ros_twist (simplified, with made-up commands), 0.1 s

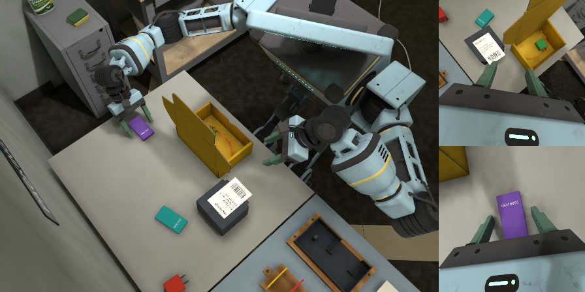R 594 -297 17, -1 51 -86, 100 2 0, 78. L 424 136 232, 40 -46 -79, -75 -66 0, 60. Base. Camera 829 393 1116, -31 -36 -88, -75 66 0

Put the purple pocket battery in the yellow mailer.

right_twist: {linear: {x: 0.001, y: 0.002, z: -0.003}, angular: {x: 0.00, y: 0.00, z: 0.00}}
right_gripper: {position: 0.038}
left_twist: {linear: {x: 0.000, y: 0.000, z: 0.000}, angular: {x: 0.00, y: 0.00, z: 0.00}}
left_gripper: {position: 0.060}
cmd_vel: {linear: {x: 0.000, y: 0.000}, angular: {z: 0.00}}
